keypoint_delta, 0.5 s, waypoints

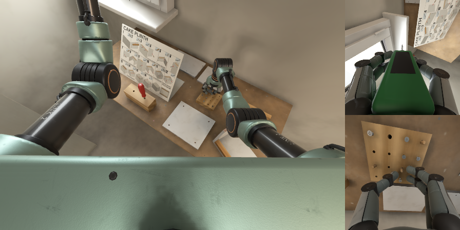R 228 735 497, -1 100 7, -91 -4 41, 16, tips 0 -17 145, 12 16 146, -12 16 147. L -190 253 623, 3 73 68, -53 59 -61, 35, tips 0 26 145, 12 -26 146, -12 -26 146. Base. Camera 785, 0 91 42, 100 0 0

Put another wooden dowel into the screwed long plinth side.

R500503500504500498496500502t500500500i500500500m500500500 L500499500508491508493509490t500458477i500532488m500537482 B500500500
